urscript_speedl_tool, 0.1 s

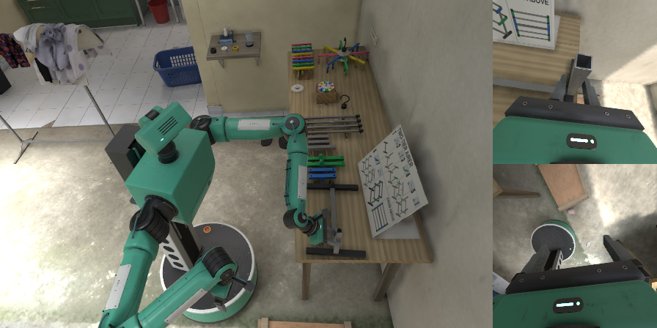R -178 1086 411, 0 100 0, -32 0 -95, 110. L 217 1214 642, 76 65 -9, -12 0 -99, 32. Base. Camera 1340, -8 75 66, 99 11 0

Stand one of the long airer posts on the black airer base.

speedl(in_tool([-0.008, -0.001, -0.003, 0.00, 0.00, 0.00]), a=5) # right
rq_move(0) # right
speedl(in_tool([0.000, -0.002, -0.008, 0.00, 0.00, 0.00]), a=5) # left
rq_move(162) # left
set_base([0.000, 0.000, 0.00])
